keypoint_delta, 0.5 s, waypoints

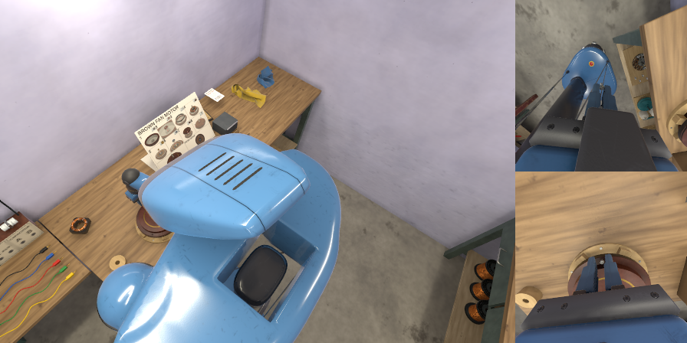R -422 1291 652, -2 100 1, 59 0 81, 17. L -283 1281 201, -4 100 -2, -37 0 93, 8. Base. Camera 1380, 9 83 56, 99 -11 0

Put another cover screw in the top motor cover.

R613432444384457540385471538 L500500500504500492498500507 B500500500
